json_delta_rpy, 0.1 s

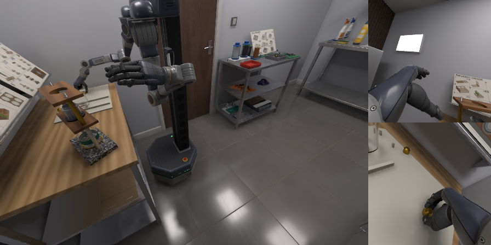R 574 -410 875, 0 0 -100, 98 21 0, 18, tips 16 29 124, 24 62 125, 7 62 125, -10 40 64, -21 39 58. L 239 477 1221, 92 -28 -26, -38 -63 -67, 96, tips 15 12 123, 21 -106 124, 4 -106 125, -13 -107 122, -28 -104 102. Base. Camera 234 972 1385, -30 -72 -62, -91 42 -5

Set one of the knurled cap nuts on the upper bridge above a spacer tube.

{"right": {"grip": 0.03, "index": {"index_x": -0.8, "index_y": -1.6, "index_z": -0.3}, "middle": {"middle_x": -0.8, "middle_y": -1.4, "middle_z": 0.3}, "ring": {"ring_x": 0.0, "ring_y": -0.1, "ring_z": -1.2}, "little": {"little_x": 0.4, "little_y": -1.0, "little_z": -1.2}}}
